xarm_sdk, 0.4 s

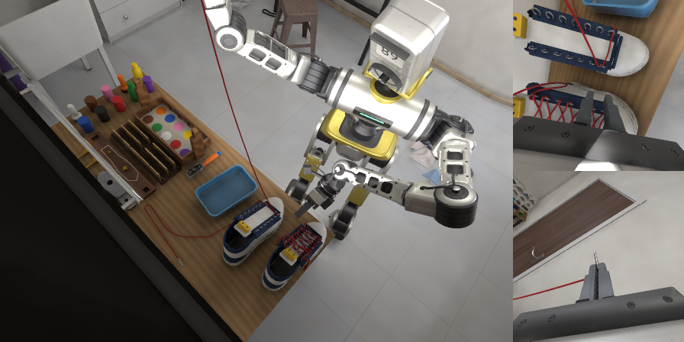R 359 -396 1567, 77 63 10, 11 -29 95, 3. L 393 -66 897, 54 -31 -78, -78 17 -60, 18. Base. Camera 823 -51 1859, -45 -19 -87, -48 88 5
right.set_servo_cartesian([358.6, -395.8, 1567.1, 84.2, -17.2, 130.8])
right.set_gripper_position(24)
left.set_servo_cartesian([392.5, -65.8, 897.3, -142.6, -8.9, -108.7])
left.set_gripper_position(140)
base.move(0.0, 0.0, 0.0)

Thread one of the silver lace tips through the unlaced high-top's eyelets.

right.set_servo_cartesian([358.7, -395.9, 1567.0, 84.2, -17.2, 130.8])
right.set_gripper_position(1)
left.set_servo_cartesian([392.6, -65.7, 897.3, -142.6, -8.9, -108.7])
